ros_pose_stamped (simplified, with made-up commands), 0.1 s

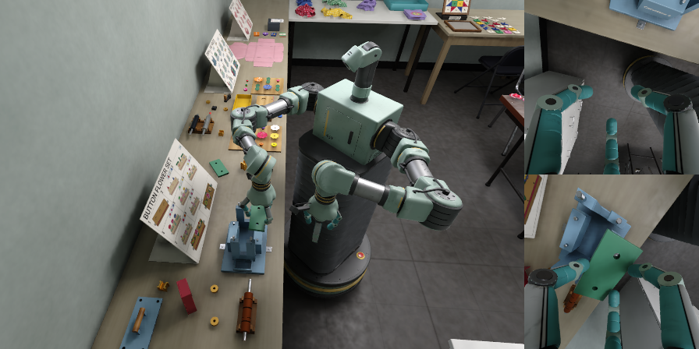R 537 28 192, 0 0 -100, -71 70 0, 58, tips 0 -44 147, 27 20 146, -26 20 146. L 457 216 234, 0 0 -100, 0 -100 0, 63, tips 0 40 146, 34 -20 147, -34 -20 147. Base. Camera 981 541 1056, -47 -54 -70, -76 66 0
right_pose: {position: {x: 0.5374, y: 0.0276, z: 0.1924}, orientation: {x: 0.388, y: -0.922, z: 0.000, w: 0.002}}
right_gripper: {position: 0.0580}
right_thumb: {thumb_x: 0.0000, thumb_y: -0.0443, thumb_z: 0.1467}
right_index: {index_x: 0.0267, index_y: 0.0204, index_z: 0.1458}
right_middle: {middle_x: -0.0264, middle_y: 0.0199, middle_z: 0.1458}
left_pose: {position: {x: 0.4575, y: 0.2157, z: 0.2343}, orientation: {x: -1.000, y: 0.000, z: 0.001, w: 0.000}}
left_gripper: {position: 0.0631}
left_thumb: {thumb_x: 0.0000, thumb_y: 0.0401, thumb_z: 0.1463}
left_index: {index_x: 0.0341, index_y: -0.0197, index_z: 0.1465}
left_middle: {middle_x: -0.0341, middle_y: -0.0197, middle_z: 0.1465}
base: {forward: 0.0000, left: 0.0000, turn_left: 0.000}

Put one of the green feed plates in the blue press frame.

right_pose: {position: {x: 0.5377, y: 0.0299, z: 0.1610}, orientation: {x: 0.387, y: -0.922, z: -0.001, w: 0.000}}
right_gripper: {position: 0.0429}
right_thumb: {thumb_x: 0.0000, thumb_y: -0.0288, thumb_z: 0.1435}
right_index: {index_x: 0.0223, index_y: 0.0049, index_z: 0.1418}
right_middle: {middle_x: -0.0270, middle_y: 0.0121, middle_z: 0.1450}
left_pose: {position: {x: 0.4573, y: 0.2156, z: 0.2345}, orientation: {x: -1.000, y: 0.000, z: 0.001, w: 0.001}}
left_gripper: {position: 0.0636}
left_thumb: {thumb_x: 0.0000, thumb_y: 0.0403, thumb_z: 0.1463}
left_index: {index_x: 0.0349, index_y: -0.0203, index_z: 0.1461}
left_middle: {middle_x: -0.0349, middle_y: -0.0203, middle_z: 0.1461}
base: {forward: 0.0001, left: -0.0002, turn_left: 0.000}
